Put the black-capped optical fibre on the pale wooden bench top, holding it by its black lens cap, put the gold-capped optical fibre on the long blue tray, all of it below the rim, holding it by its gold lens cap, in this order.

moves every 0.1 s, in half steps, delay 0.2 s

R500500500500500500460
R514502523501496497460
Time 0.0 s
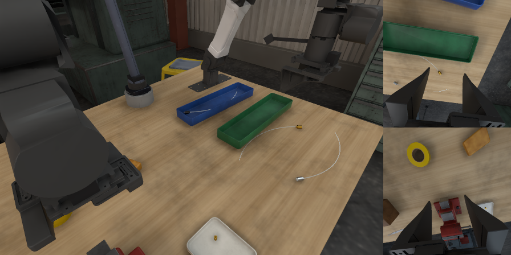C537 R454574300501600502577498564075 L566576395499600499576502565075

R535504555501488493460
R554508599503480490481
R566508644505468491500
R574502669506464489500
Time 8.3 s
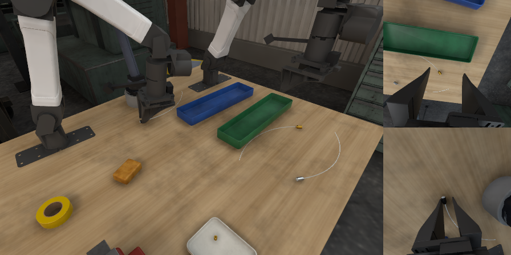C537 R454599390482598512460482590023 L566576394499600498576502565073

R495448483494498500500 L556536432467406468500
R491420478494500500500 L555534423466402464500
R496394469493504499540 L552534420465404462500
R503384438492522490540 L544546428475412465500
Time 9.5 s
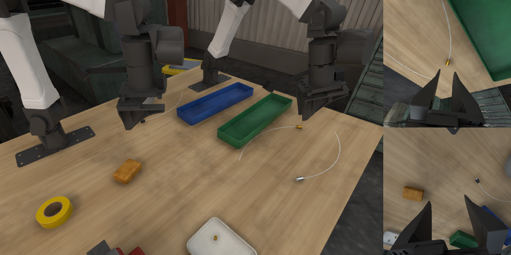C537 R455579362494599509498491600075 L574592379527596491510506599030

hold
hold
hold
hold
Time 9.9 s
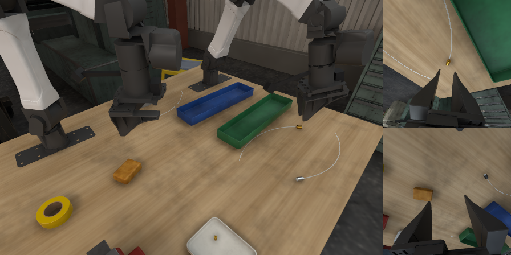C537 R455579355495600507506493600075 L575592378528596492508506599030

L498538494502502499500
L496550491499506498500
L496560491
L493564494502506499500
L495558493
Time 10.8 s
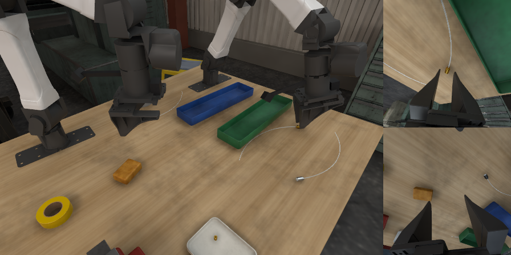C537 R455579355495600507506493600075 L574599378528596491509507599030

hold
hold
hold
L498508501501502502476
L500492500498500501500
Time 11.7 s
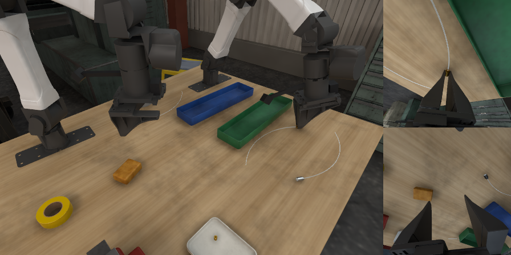C537 R455579355495600507506493600075 L574600378528596491509507599009

hold
L498486501
L495470504501500502500
L490450508502500506500
L490432508502502510500
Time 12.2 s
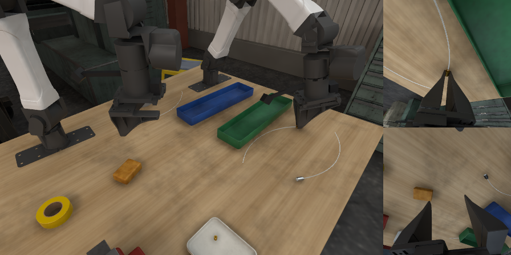C537 R455579355495600507506493600075 L574600378528596491509507599009

L495416504500502511500
L499404498492502508500
L501402502491502504500
L491426519
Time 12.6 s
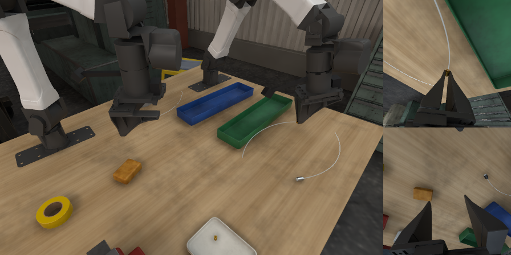C537 R455579355495600507506493600075 L574594378525596492509506599009

L482448529498502505500
L481464527
hold
hold
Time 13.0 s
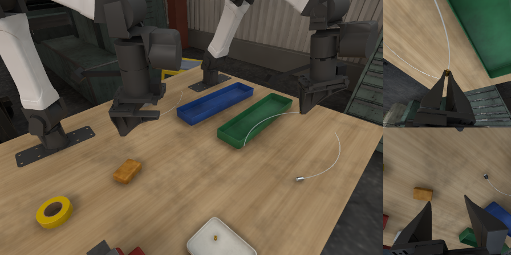C537 R455579355495600507506493600075 L574587379525596490509508599009

L487492521
hold
L489488520499500503500
L486484529497494497500
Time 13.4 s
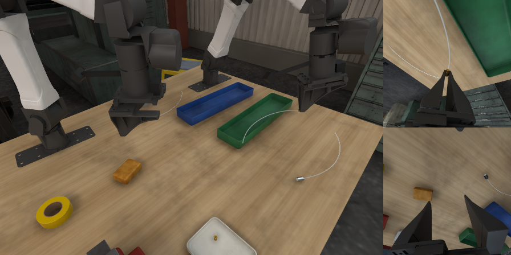C537 R455579355495600507506493600075 L573586379524597490509508599009

L479478548492488490500
L457472580488484487500
L438468608487482484500
L426470625487480484500
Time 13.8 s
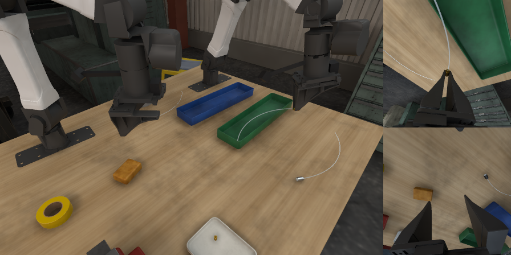C537 R455579355495600507506493600075 L571587383523597492509506599009

L421480634489480485500
L410498645496480491500
L403516652503482497500
L407524646504484498500
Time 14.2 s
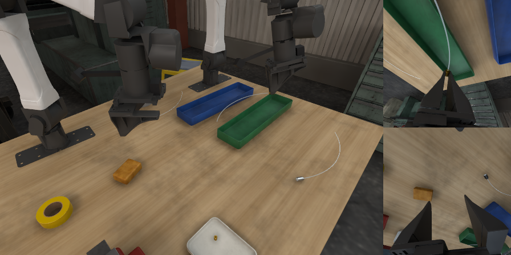C537 R455579355495600507506493600075 L556583403528595489502511599009

L417528634504486500500
L435526609
L454524582505490502500
L469520556505492502500
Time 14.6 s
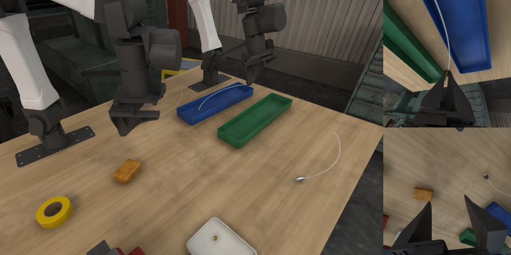C537 R455579355495600507506493600075 L543585422531594488497513599009

L481516538
L488512529505494502500
hold
L493510520
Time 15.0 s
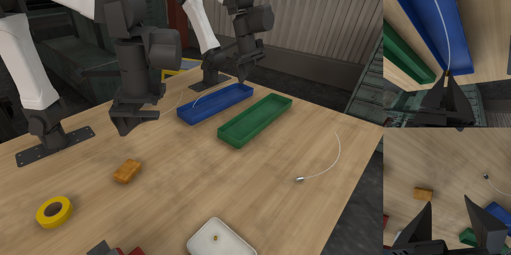C537 R455579355495600507506493600075 L539586428532594489495513599009

hold
hold
L501520502497502499500
L508530488490506496500
L511544485
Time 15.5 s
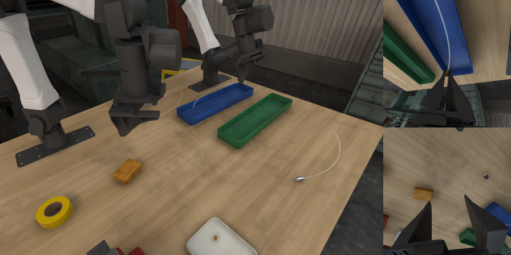C537 R455579355495600507506493600075 L539586429532594489495514599009

L512552482490506496500
L509552485493506499500
L506550489496504502500
L502546495
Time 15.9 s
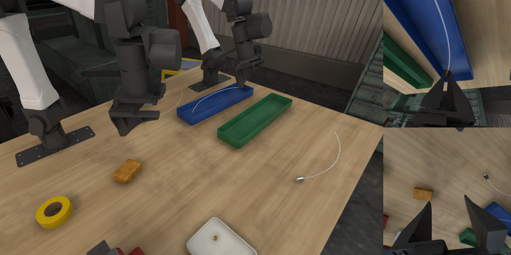C537 R455579355495600507506493600075 L539592429532594487496514599009

L500540496
L499532498498502501500
L500524500499502503500
L499518498
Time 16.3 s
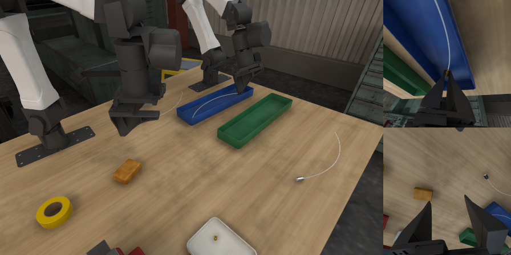C537 R455579355495600507506493600075 L538598429531594488497514599009

hold
hold
L500504500500500500509
L500496500499500498500
L500496504
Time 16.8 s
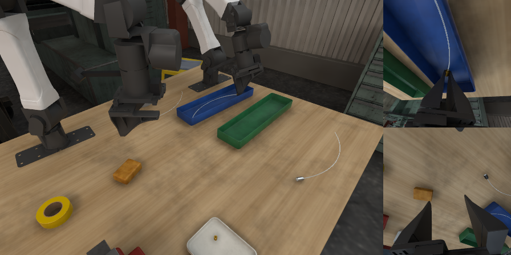C537 R455579355495600507506493600075 L538599429530595488497514599009

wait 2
L499494507
L493478514505498502500
L487456521508498503500
L490422517
L501394502505502502540
L519388468508524514540
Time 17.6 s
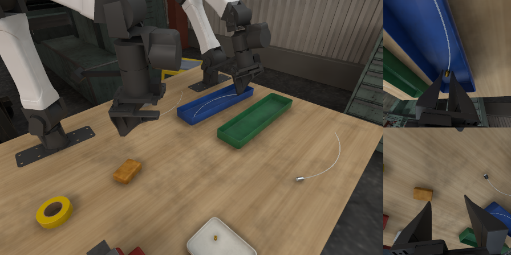C537 R455579355495600507506493600075 L538598429529595488497514599018

L538400439512548530540
L552436422520556537521
L562466418517550536500
L547490440511538528500
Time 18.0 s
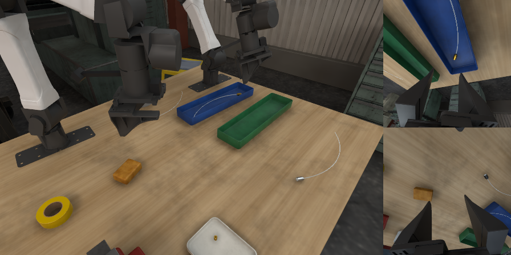C537 R455579355495600507506493600075 L540585427529595487500514599058

L525496466508524520500
L507494486
hold
hold
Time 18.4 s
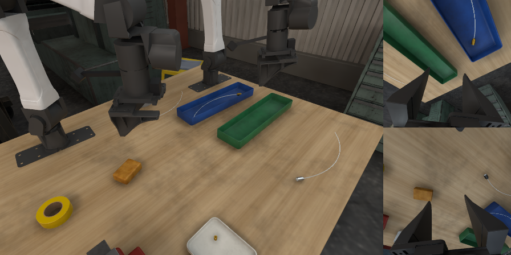C537 R455579355495600507506493600075 L551580413512599490520507598075

L496494502
hold
hold
hold
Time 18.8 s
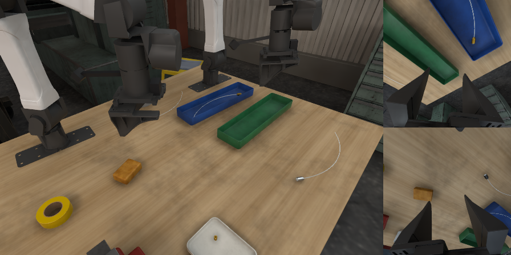C537 R455579355495600507506493600075 L551579413510599491523507597075

hold
hold
hold
hold
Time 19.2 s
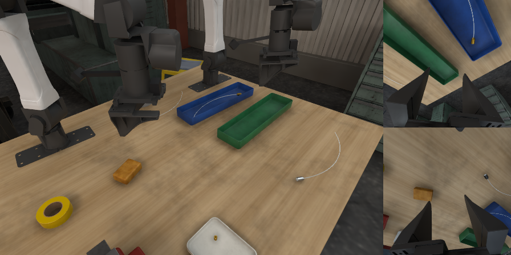C537 R455579355495600507506493600075 L551579413510599491523506597075

hold
hold
hold
hold
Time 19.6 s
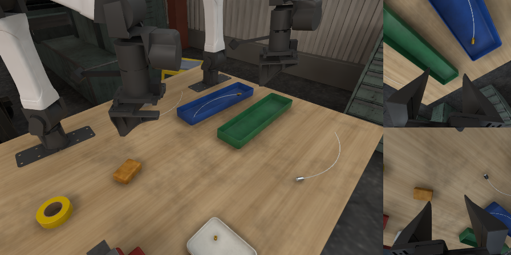C537 R455579355495600507506493600075 L551579413510599491523506597075

done
